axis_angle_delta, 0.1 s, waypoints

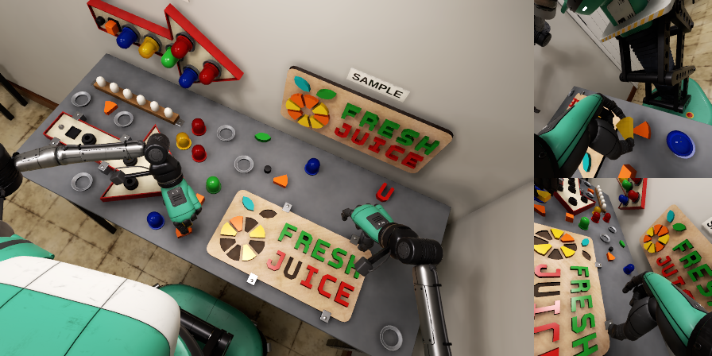R 478 -291 143, 0 0 -100, 64 77 0, 44, tips 15 6 125, 15 87 126, 7 43 74, -10 40 66, -21 39 60. L 328 112 80, -1 -1 -100, 62 78 -2, 23, tips 15 -21 124, 16 -72 125, 6 -45 63, -10 -42 56, -22 -42 51. Base. Camera 158 -150 960, 39 12 -91, 43 -90 7

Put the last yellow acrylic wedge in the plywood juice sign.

right position: -0.1 0.0 0.0; rotation: 0.89 -0.45 0.13 0.1; gripper: 4.5; thumb: 0.0 0.0 0.0; index: 0.0 0.0 0.0; middle: 0.0 0.1 -0.1; ring: 0.0 0.0 0.0; little: 0.0 0.0 0.0
left position: 0.2 -8.3 -0.8; rotation: 0.00 0.00 -1.00 27.5; gripper: 0.7; thumb: 0.2 -2.0 -0.5; index: 0.2 2.0 -0.5; middle: 0.0 0.1 0.0; ring: 0.0 0.0 0.0; little: 0.1 0.1 0.1
base: 0.0 0.0 0.0
